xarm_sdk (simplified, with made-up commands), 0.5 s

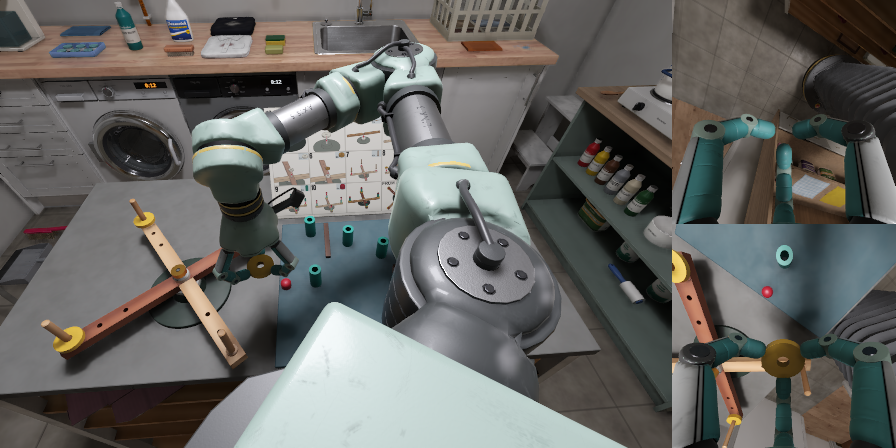R 339 -292 168, 0 -1 -100, -64 77 -1, 42, tips 0 -30 133, 25 13 133, -24 13 132. L 382 318 295, 0 0 -100, 3 -100 0, 22, tips 0 19 133, 17 -10 133, -16 -9 133. Base. Head -61 47. Camera 64 -70 636, 33 -59 -73, -87 -49 0
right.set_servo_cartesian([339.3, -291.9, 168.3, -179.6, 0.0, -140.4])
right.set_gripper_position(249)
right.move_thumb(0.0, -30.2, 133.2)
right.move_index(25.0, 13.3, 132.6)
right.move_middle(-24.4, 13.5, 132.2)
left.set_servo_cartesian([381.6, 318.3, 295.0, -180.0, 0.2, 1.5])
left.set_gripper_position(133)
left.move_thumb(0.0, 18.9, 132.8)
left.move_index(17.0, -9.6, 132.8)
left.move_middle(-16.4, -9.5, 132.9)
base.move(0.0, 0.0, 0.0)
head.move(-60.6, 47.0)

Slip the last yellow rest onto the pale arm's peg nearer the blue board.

right.set_servo_cartesian([336.6, -180.3, 188.6, -179.8, -0.2, -121.5])
right.set_gripper_position(162)
right.move_thumb(0.0, -29.0, 132.9)
right.move_index(21.1, 12.2, 131.0)
right.move_middle(-20.6, 12.1, 130.9)
left.set_servo_cartesian([381.6, 319.3, 294.7, -180.0, 0.1, 1.5])
left.set_gripper_position(134)
left.move_thumb(0.0, 19.4, 133.1)
left.move_index(16.9, -9.5, 132.7)
left.move_middle(-16.3, -10.1, 133.2)
base.move(-0.2, -0.1, 0.0)
